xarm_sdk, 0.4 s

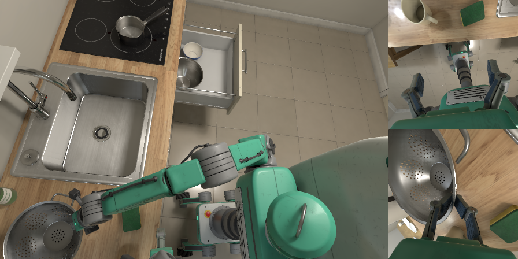R 669 -58 1020, 44 18 -88, -81 -34 -47, 4. L 405 41 1178, 0 0 -100, 0 -100 0, 116. Base. Camera 412 -72 1887, -16 -34 -93, -99 6 15
right.set_servo_cartesian([669.5, -57.7, 1019.6, -151.9, -0.2, -67.6])
right.set_gripper_position(28)
left.set_servo_cartesian([405.0, 41.4, 1177.7, -180.0, 0.1, 0.0])
left.set_gripper_position(850)
base.move(0.0, 0.0, 0.0)

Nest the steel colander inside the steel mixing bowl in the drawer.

right.set_servo_cartesian([659.1, -64.5, 1042.1, -151.6, -0.1, -67.7])
right.set_gripper_position(0)
left.set_servo_cartesian([404.7, 41.2, 1177.8, -180.0, 0.0, 0.0])
